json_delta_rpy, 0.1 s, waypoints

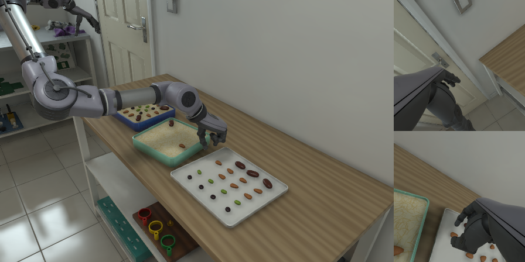R 468 -573 76, 0 1 -100, 97 -24 0, 11, tips 15 28 124, 22 65 126, 5 43 74, -11 40 66, -27 38 59. L 454 443 250, 0 0 -100, -100 0 0, 96, tips 15 12 123, 26 -105 124, 5 -106 125, -16 -106 122, -40 -102 103. Base. Camera -67 -1195 613, 52 68 -51, 80 -60 1

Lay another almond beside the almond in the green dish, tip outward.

{"right": {"position": {"x": 14.8, "y": -27.8, "z": -16.0}, "rotation": {"roll": -0.3, "pitch": -0.4, "yaw": -2.0}, "thumb": {"thumb_x": -0.1, "thumb_y": 0.2, "thumb_z": 0.0}, "index": {"index_x": -0.3, "index_y": 0.1, "index_z": 0.0}, "middle": {"middle_x": 0.0, "middle_y": 0.0, "middle_z": 0.1}, "ring": {"ring_x": 0.0, "ring_y": 0.0, "ring_z": -0.1}, "little": {"little_x": 0.0, "little_y": 0.0, "little_z": 0.1}}, "left": {"position": {"x": 0.1, "y": 0.0, "z": 0.2}}, "base": {"forward": -0.3, "left": 0.0, "turn_left": 0.0}}
